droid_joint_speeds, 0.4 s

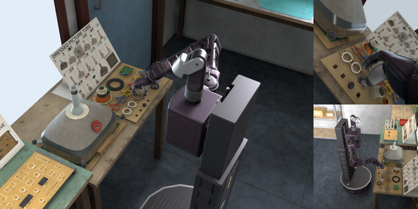R joints 99 73 -124 125 45 -41 55, 437 -231 793, 1 0 -100, 95 32 1, 29, tips 13 18 104, 20 61 106, 5 60 105, -8 34 56, -18 33 50. Torso joints 561. Base. Camera -325 915 2067, 36 -62 -70, -85 -53 3

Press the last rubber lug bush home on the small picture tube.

[-0.27, 0.06, 0.00, -0.15, -0.11, 0.30, -0.24, 0.63, 0.000, 0.000, 0.000, 0.000, 0.000, 0.000, 0.000, 0.000, 0.000, 0.000, 0.000, 0.000, 0.000, 0.000, 0.000, -0.001, 0.000, 0.000, 0.000]
